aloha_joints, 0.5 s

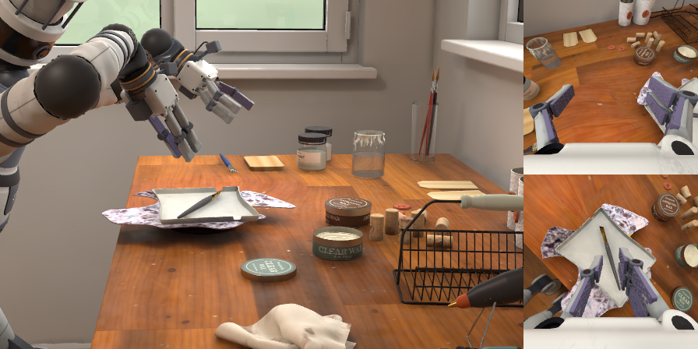R joints 152 46 92 129 96 75 37, 406 -82 150, 47 29 -83, 72 -67 18, 26. L joints 122 54 117 122 65 75 48, 532 152 183, 77 -28 -57, -35 -94 0, 112. Torso joints 311. Camera 410 -1655 452, 9 97 -22, 100 -9 1
[2.124, 0.939, 2.037, 2.127, 1.131, 1.317, 0.837, 0.93, 2.649, 0.806, 1.608, 2.244, 1.669, 1.315, 0.643, 0.22, 0.311]

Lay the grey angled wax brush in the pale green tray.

[2.124, 0.938, 2.036, 2.127, 1.130, 1.319, 0.839, 0.93, 2.680, 0.853, 1.714, 2.324, 1.664, 1.367, 0.856, 0.22, 0.311]
